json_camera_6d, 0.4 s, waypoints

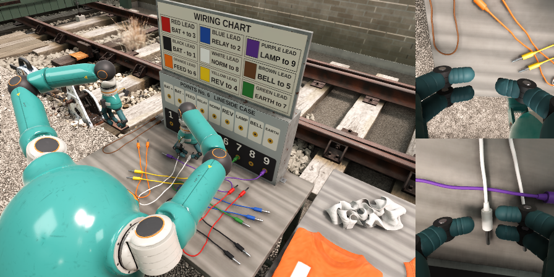R -82 79 1247, -2 78 62, -92 -26 30, 22, tips 0 -20 130, 12 19 131, -12 19 130. L -365 -53 1157, -2 79 61, 79 39 -48, 21, tips 0 20 129, 12 -19 131, -12 -19 131. Base. Camera 1705, 1 -79 -62
{"right": {"position": [-0.082, 0.079, 1.247], "rotation": [-0.394, 0.565, -0.725, -0.919, -0.260, 0.298], "gripper": 0.022, "thumb": [0.000, -0.020, 0.130], "index": [0.012, 0.019, 0.131], "middle": [-0.012, 0.019, 0.130]}, "left": {"position": [-0.365, -0.053, 1.157], "rotation": [0.618, -0.473, 0.628, 0.786, 0.387, -0.481], "gripper": 0.021, "thumb": [0.000, 0.020, 0.129], "index": [0.012, -0.019, 0.131], "middle": [-0.012, -0.019, 0.131]}, "base": [0.000, 0.000, 0.000]}

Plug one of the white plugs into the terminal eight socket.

{"right": {"position": [-0.081, 0.098, 1.260], "rotation": [-0.394, 0.565, -0.725, -0.919, -0.261, 0.296], "gripper": 0.012, "thumb": [0.000, -0.015, 0.130], "index": [0.012, 0.014, 0.131], "middle": [-0.012, 0.014, 0.130]}, "left": {"position": [-0.365, -0.053, 1.156], "rotation": [0.618, -0.478, 0.624, 0.786, 0.387, -0.482], "gripper": 0.021, "thumb": [0.000, 0.020, 0.129], "index": [0.012, -0.019, 0.131], "middle": [-0.012, -0.019, 0.131]}, "base": [-0.001, 0.000, 0.000]}
